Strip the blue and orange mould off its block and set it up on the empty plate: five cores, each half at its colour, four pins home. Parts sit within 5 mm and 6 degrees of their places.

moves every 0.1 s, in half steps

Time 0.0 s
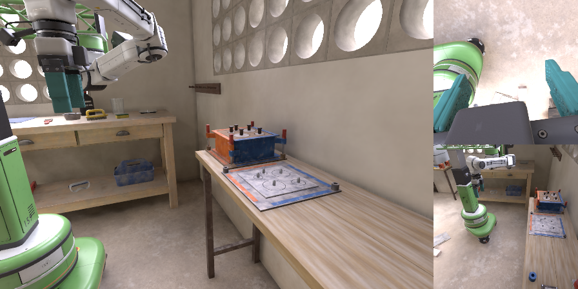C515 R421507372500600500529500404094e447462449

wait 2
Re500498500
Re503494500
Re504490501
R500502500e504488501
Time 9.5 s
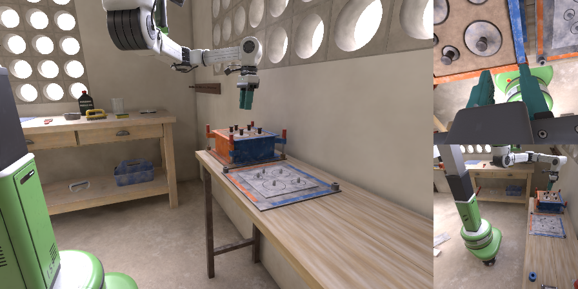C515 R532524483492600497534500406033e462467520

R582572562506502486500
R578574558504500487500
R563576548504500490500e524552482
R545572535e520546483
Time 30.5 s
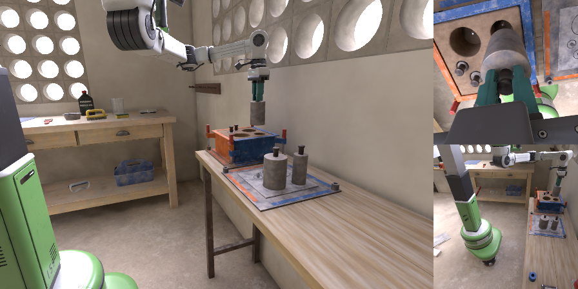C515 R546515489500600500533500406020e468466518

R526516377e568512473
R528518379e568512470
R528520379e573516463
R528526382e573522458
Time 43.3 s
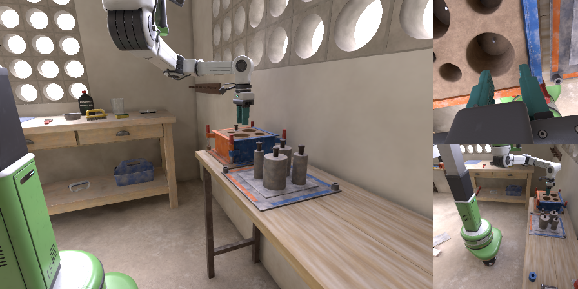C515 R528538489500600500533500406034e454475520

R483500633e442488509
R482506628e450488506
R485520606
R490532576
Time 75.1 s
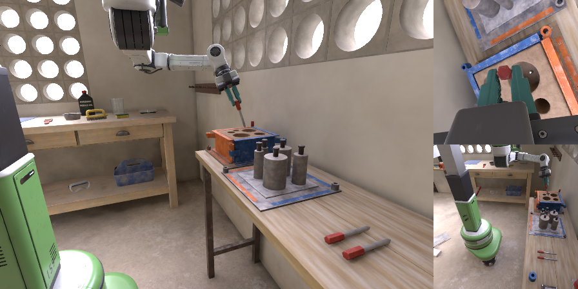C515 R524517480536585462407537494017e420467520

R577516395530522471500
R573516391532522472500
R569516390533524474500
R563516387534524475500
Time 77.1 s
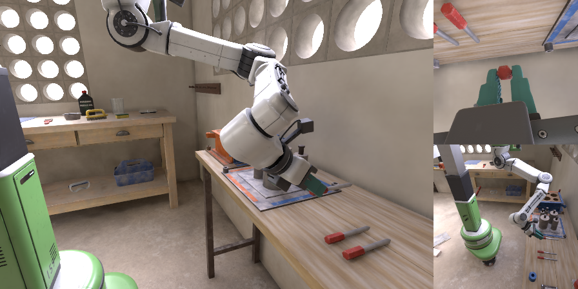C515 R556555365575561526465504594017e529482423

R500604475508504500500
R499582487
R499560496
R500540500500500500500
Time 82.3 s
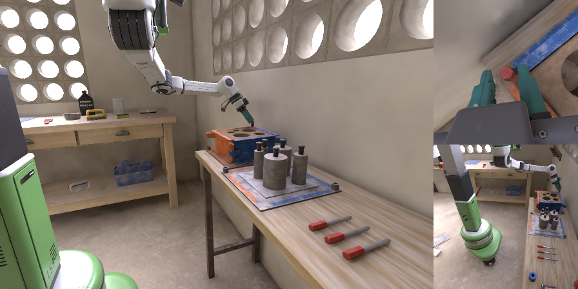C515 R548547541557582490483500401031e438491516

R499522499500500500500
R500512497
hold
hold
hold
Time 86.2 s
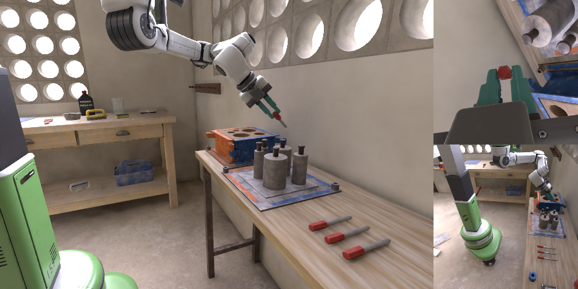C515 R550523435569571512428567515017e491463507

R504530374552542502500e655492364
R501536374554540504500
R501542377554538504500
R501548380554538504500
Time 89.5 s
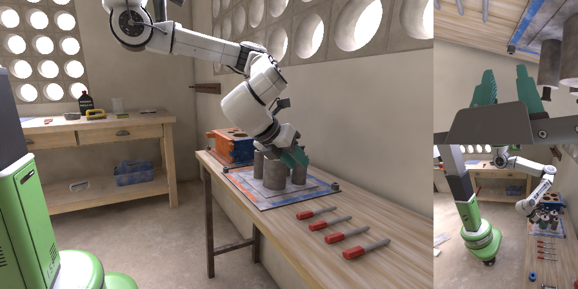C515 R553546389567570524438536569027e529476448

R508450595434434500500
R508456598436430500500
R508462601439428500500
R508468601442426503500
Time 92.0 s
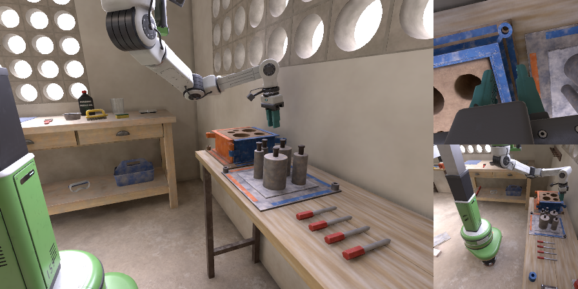C515 R562542481515599505531500405027e476499504

R531520506503518477500
R541526508505526470500
R545528509508528468500
R544526508509526469500e473524495
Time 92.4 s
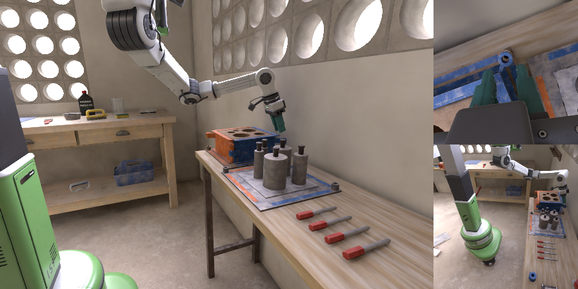C515 R569546483533594504516499401027e471504503

R534532506505516479500e485518493
R525540503
R520542500
R517536497
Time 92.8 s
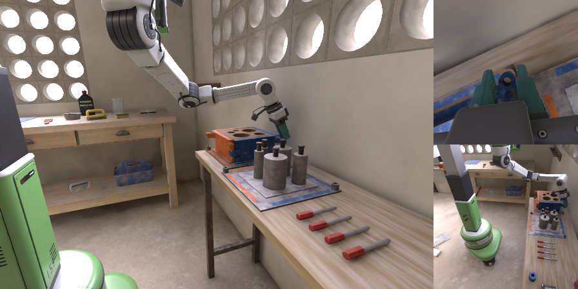C515 R576555484542591503509500400027e470507501

R512520489501506499500
R508508473500512500500
R505500465500514500500
R504500460500516500500
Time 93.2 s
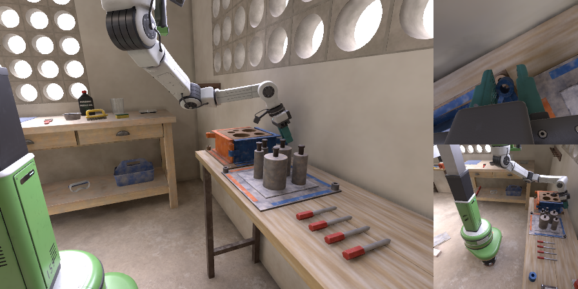C515 R578557479542591501501500400028e472508499

R502500462500516500500
R499494467500514500500
R486468483
R470440501499500504500e488474525
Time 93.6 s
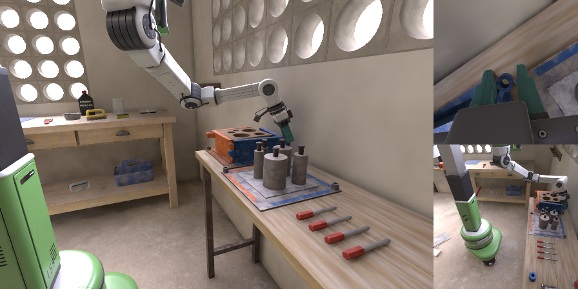C515 R577555474542591497493500400028e473508499

R453434509497488520500
R442448509496478540500
R428468506495470552500
R421484507498468555500
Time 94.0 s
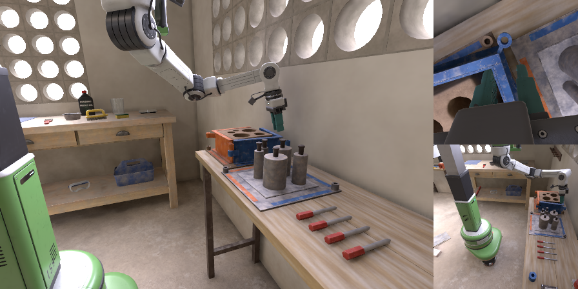C515 R563544475515599499510498401027e476500503

R433498506501476541500
R457502505501486524500
R477504502
hold
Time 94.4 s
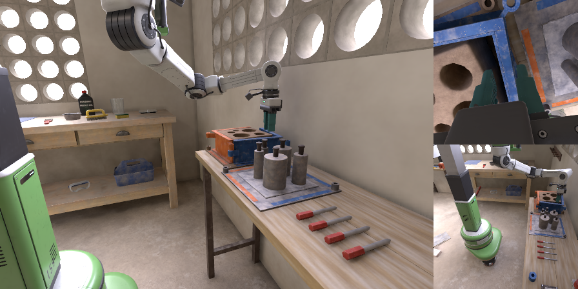C515 R555544476500600500519500402027e478498504

hold
hold
R497520500e497502500
R497542500500498500500
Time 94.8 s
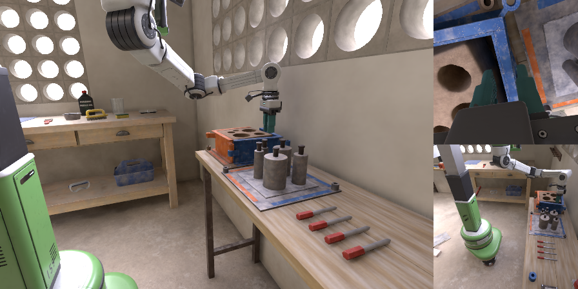C515 R555546476500600500519500402027e477498504

R497558500
R499564501
R500568500
R500568500
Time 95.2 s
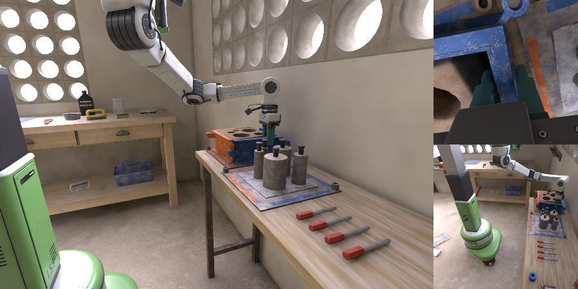C515 R554561476500600500520500402027e475504501

R500560500
R500548500e497514491
R500538500
R499528501
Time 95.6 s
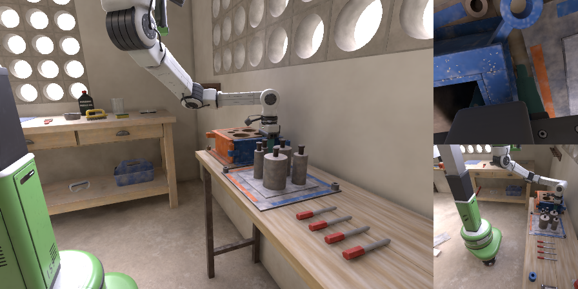C515 R554571476500600500520500402027e475508498

R500514500
hold
hold
R499500499500500500472
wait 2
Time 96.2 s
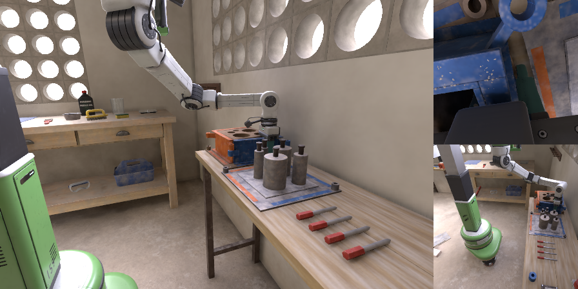C515 R554572476500600500520500402027e474509498

hold
hold
hold
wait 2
R501498499501498501500
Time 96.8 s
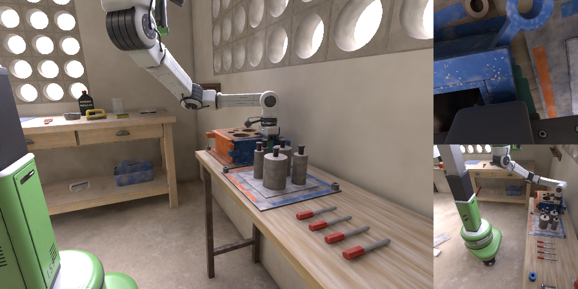C515 R554572476500600500520500402016e474509498

R503498497506494503500
R504496499511490503500
R503496500515488505500
R503496500515490505500
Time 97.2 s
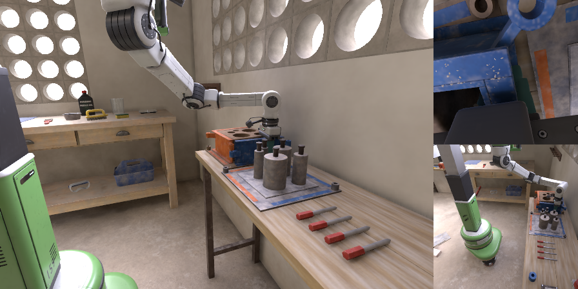C515 R555572477499600505524505403016e477508497

R504492499514490503500
R503482500510494502500
R501468499
R500452500
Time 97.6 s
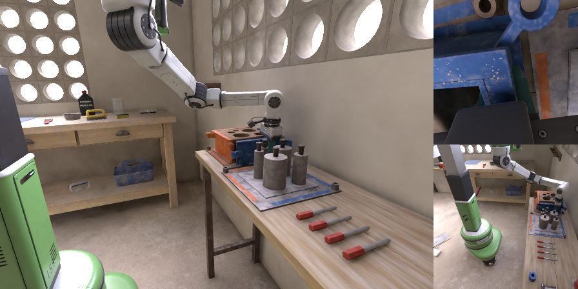C515 R555571476497599512529512405015e478507497

R500444503
R501440501
R500454500
R500472500
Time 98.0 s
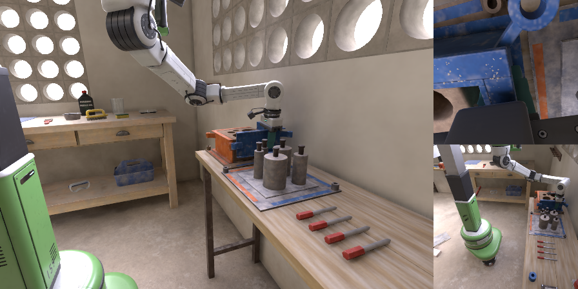C515 R555562476497599510530511405015e479504499

R500486500
hold
R499486501508500503500
R499488501510500504500e510488502
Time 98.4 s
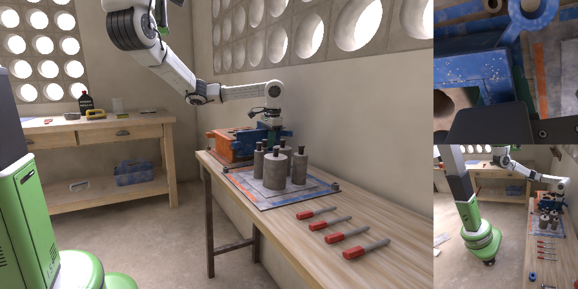C515 R555562476497599511530511405015e479504499

Re508490503
R500488500508500503500
hold
hold
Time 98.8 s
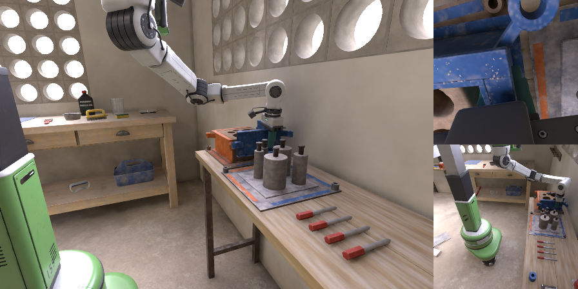C515 R555562476496599512529513405015e480504499

R499476501
R499462501e504482510
R499440501e507474513
R499426501e511462517
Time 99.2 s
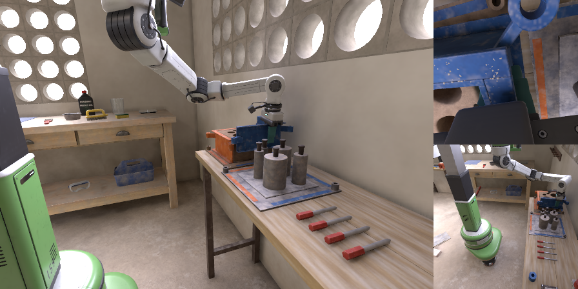C515 R555555476496599512530513405015e480502500

R500416500e515440527
R500412500e519418534
R501400499e522396537
R500388494e525378534
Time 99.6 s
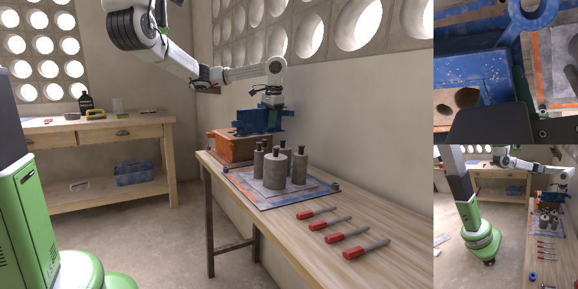C515 R555540476496599512530513405015e483488506

R502380484e526378525
R505380473508500503500e531380512
R511386456e537384498
R514394439e546394484
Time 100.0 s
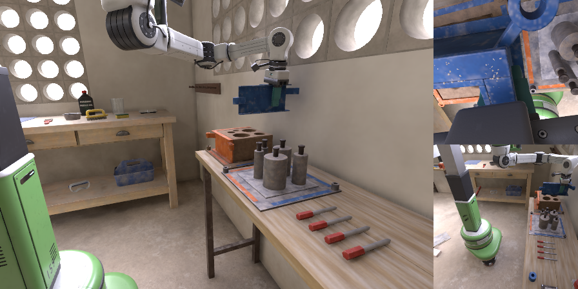C515 R557515469496599513531513406015e490465508

R517414420
R520438406
R523460394
R522480390
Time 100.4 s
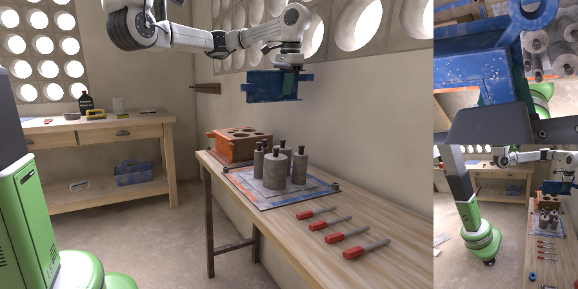C515 R561506449496599514531514406015e503457499

R522500390504500501500
R522514393
R519530399
R519542404e549468436
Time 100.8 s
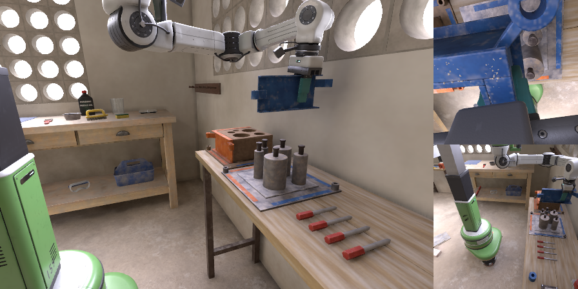C515 R566512426496599513531513406015e515461484

R517558417e541476439
R515568432e534516440
R511582442508500503500e525546445
R508590453e518542452
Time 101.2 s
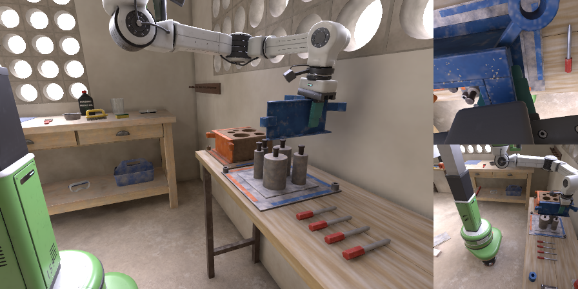C515 R569530411496599513531513406015e523464472

R505596468e508556462
R505598479e502562465
R503594486506498503500e498554472
R502584493e498540474
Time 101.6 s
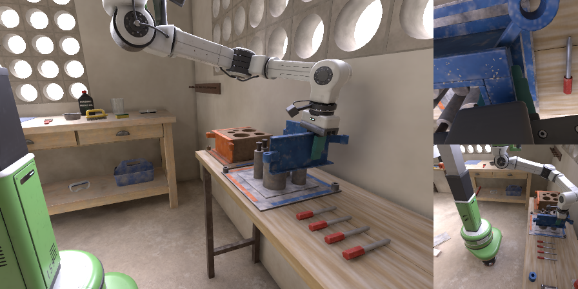C515 R570553406496599512532512406015e523478465

R500558500e499524482
R499532501e500508486
R499506501e502498490
Re501494496
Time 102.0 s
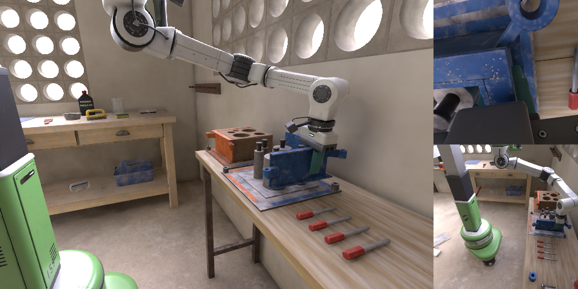C515 R570561406496599512532513406015e523483462

R499486501e503490497
Re504490499
Re504490499
Re503488494
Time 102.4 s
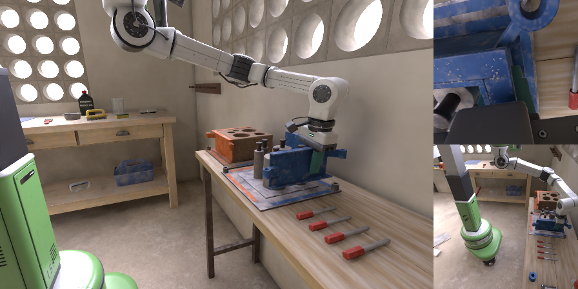C515 R570561406496599512532513406015e523484462

Re503490497
R499498501e501492496
R496514504e499502496
R497522506e497506494
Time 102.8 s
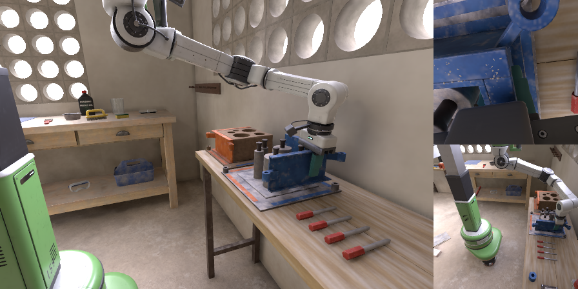C515 R570565407496599512532513406015e522485462

R499514504e499502493
R500508503508500503500e502500490
R503508500e502500487
R504510501e502500487
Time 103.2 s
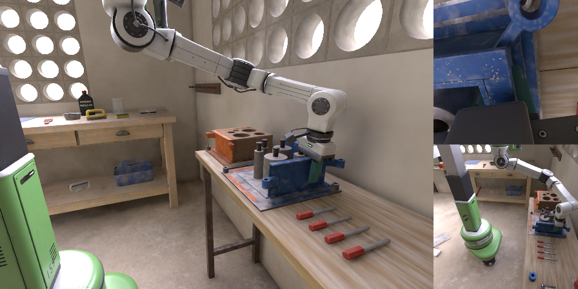C515 R570569407496599513532513406015e522488461

R503508503507498502500e500500489
R499502501e499498493
R496494499e503490494
Re506490497
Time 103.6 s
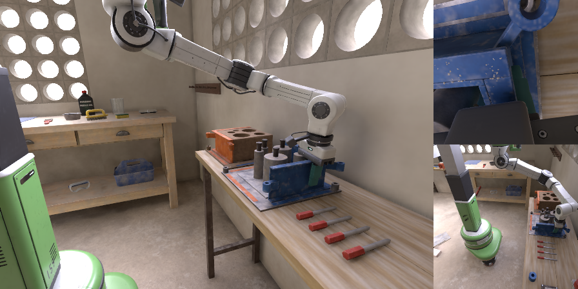C515 R570572407496599512533513406015e522489460

Re503492497
Re503494497
Re503494497
Re503494497
Re503494497
Re503494497
R499502501501500501513e503492497
hold
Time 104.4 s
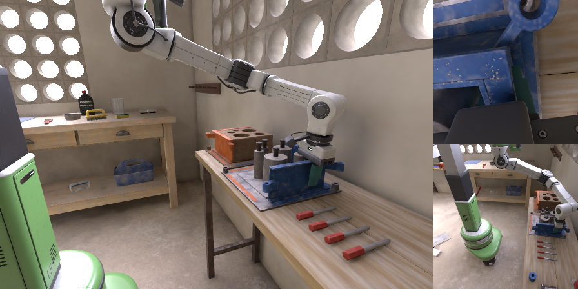C515 R570572407496599512533512406015e522488460

R499502501503500500500
hold
hold
hold
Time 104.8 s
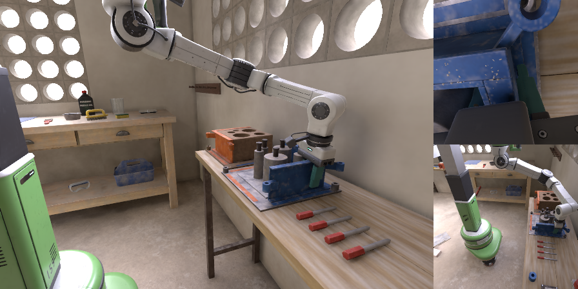C515 R570572407496599513533513406028e522488460

hold
hold
R500498497
R500494494
R502480493496500499500
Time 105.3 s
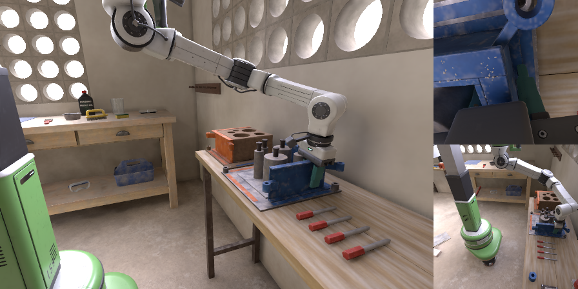C515 R570571406496599513533513406028e522488459

R502464493492500497500
R504450493487500496500
R504444490487500496500
R503448492487500496500
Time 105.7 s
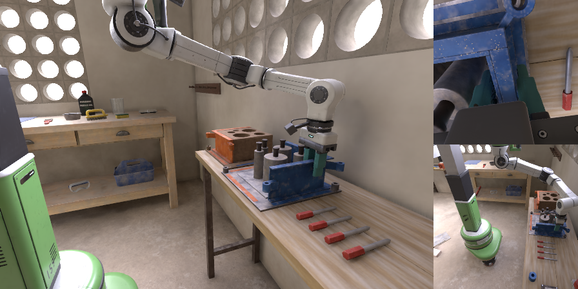C515 R571561405499600504533504406028e521485465

R500456494489500497500
R499474501e495486518
R497488508
R496496513
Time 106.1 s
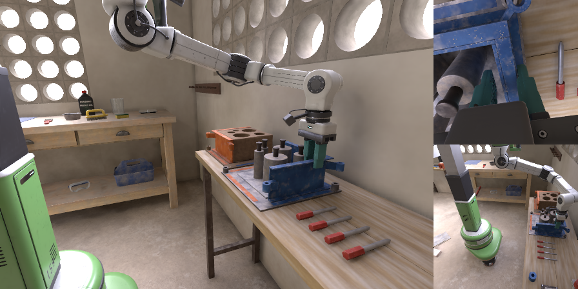C515 R571556405500600500533500406029e520482469

R496498513
R496498513
R497498511
hold
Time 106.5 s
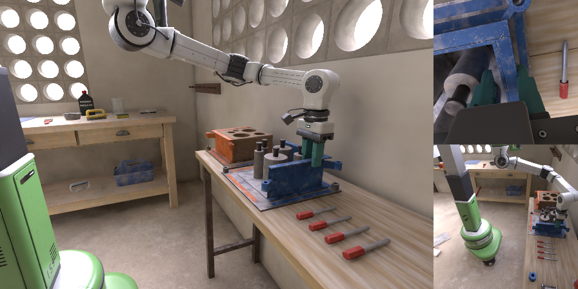C515 R570556407500600500533500406029e519482470

R499500504500500500500
hold
hold
R499472499
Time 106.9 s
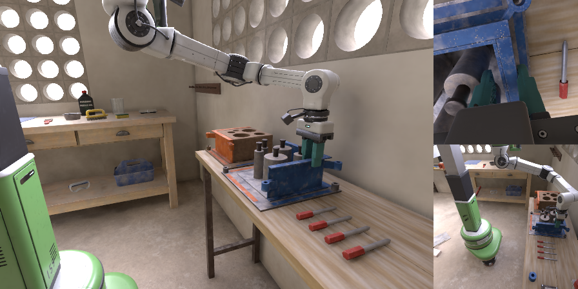C515 R570556407500600500533500406029e519483471

R499444499
R490418513e501456524
R475416532e488452545
R455428563e465462573
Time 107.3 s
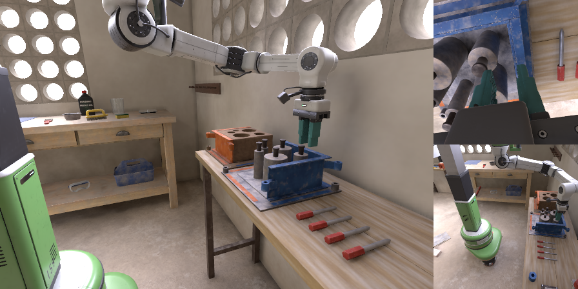C515 R567540412500600500533500406028e519475476

R436452586e443476591
R427474600e425486600
R425488603e413492597
R424498606e406500587
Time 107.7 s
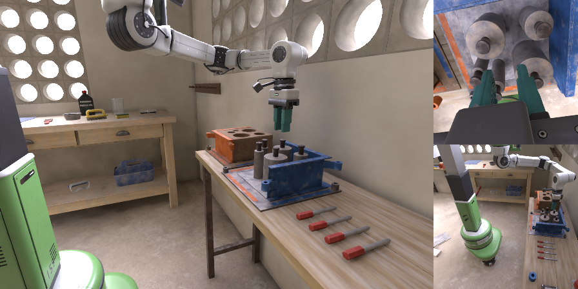C515 R552535432501600500533500406028e504471496

R423504607e397502583
R423508607e391502574
R424510606501498501500e387496567
R426510605e381494559
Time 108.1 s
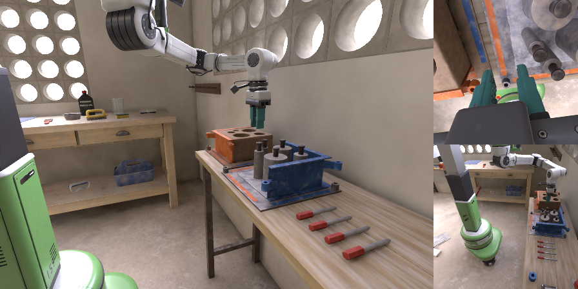C515 R535536455500600500534500406028e481471512

R425510603e376494550
R425510603e371494541
R424510606e369490531
R424508606e372488520
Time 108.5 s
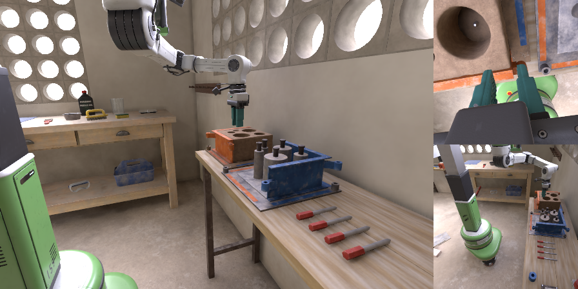C515 R519538477500600500534500406028e454470521

R425508603e370514506
R426508605e373524495
R426510605500498500500e381506489
R426510605e393488487
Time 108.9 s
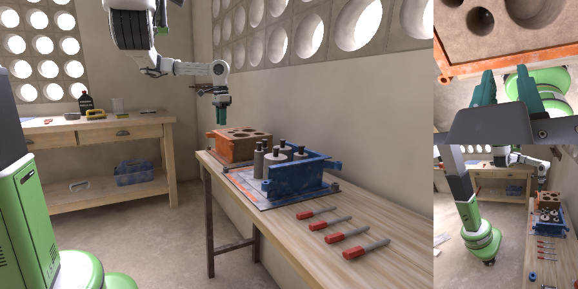C515 R506540497500600500534500406028e427472521

R426510605e406486483
R429516599e420492480
R436522589
R456526561
